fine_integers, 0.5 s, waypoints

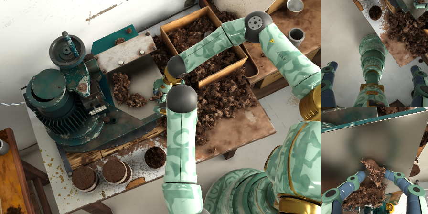R 501 -154 210, 36 29 -89, -63 78 0, 21, tips 0 -16 97, 0 15 96. L 358 4 465, 0 0 -100, 0 -100 0, 83, tips 0 50 96, 0 -49 97. Camera 264 283 1341, 17 -33 -93, -94 -33 -6
50140,-15385,21033,-8998,25286,2134,2078,0,-1622,9653,0,1546,9643,35834,430,46477,-31399,-23,34,8320,0,4966,9636,0,-4932,9671

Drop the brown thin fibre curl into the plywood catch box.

49978,-15377,20847,-9023,25359,2150,578,0,-750,9646,0,815,9644,35820,398,46516,-31406,-23,15,8320,0,4966,9636,0,-4932,9671
